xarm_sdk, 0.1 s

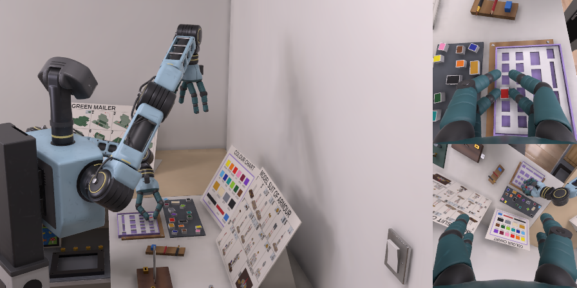R 472 -32 464, 0 0 -100, 0 100 0, 112, tips 19 -66 131, 19 66 131, -19 66 131, -19 -66 131. L 413 105 39, -22 -54 -81, -87 48 -9, 11, tips 19 13 131, 19 -14 131, -19 -14 131, -19 14 131. Base. Camera -627 -1516 931, 60 73 -31, 78 -63 2
right.set_servo_cartesian([472.4, -32.3, 463.6, -179.9, -0.1, -180.0])
right.set_gripper_position(850)
right.move_thumb(18.6, -65.9, 131.1)
right.move_index(18.6, 65.7, 131.2)
right.move_middle(-18.6, 65.7, 131.2)
right.move_ring(-18.6, -65.8, 131.2)
left.set_servo_cartesian([413.2, 105.5, 39.0, -173.7, -35.0, -122.6])
left.set_gripper_position(82)
left.move_thumb(18.6, 13.2, 131.0)
left.move_index(18.6, -13.8, 131.5)
left.move_middle(-18.6, -14.4, 131.0)
left.move_ring(-18.6, 14.1, 131.2)
base.move(0.0, 0.0, 0.0)

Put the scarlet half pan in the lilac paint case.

right.set_servo_cartesian([472.3, -32.3, 463.6, -179.9, -0.1, -180.0])
right.move_thumb(18.6, -65.8, 131.2)
right.move_ring(-18.6, -65.7, 131.2)
left.set_servo_cartesian([413.2, 105.7, 33.9, -173.7, -35.0, -122.9])
left.set_gripper_position(87)
left.move_thumb(18.6, 14.0, 131.2)
left.move_index(18.6, -13.9, 131.5)
left.move_middle(-18.6, -10.4, 129.6)
left.move_ring(-18.6, 10.0, 130.1)
base.move(-0.1, 0.1, 0.0)
